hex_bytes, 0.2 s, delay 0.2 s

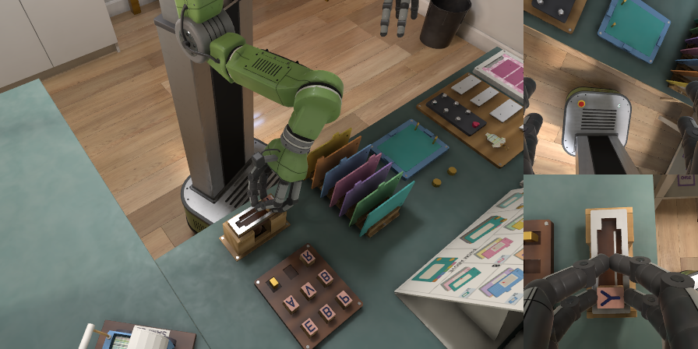R 11 700 439, -37 88 -29, -60 2 80, 0, tips 18 -7 146, 18 6 146, -18 19 147, -18 -20 147. L 333 548 847, 11 94 -33, -47 -24 -85, 126, tips 18 74 147, 18 -74 147, -18 -74 147, -18 74 147. Base. Camera 805, 1 81 59, 100 -1 0

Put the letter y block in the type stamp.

800800800800800800BD38007858078008928068008538058007BF804800800800800800800000800800800800800800800800800800800800800800800
